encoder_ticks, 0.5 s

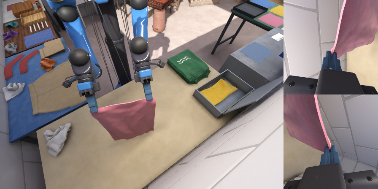R joints -12 43 109 -9 -105 -85, 693 -125 1296, 74 0 -67, 67 0 74, 3. L joints -12 43 109 -9 -105 -85, 694 120 1296, 74 0 -67, -67 0 -74, 3. Torso joints 756. Base. Camera 972 52 1792, -52 7 -85, 22 97 -6
1916,2541,3293,1944,850,1085,3,1911,2543,3290,1945,852,1086,3,756,0,0,2048

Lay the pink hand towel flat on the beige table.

1920,2540,3297,1948,849,1083,5,1906,2543,3290,1940,852,1088,0,756,-30,59,2222
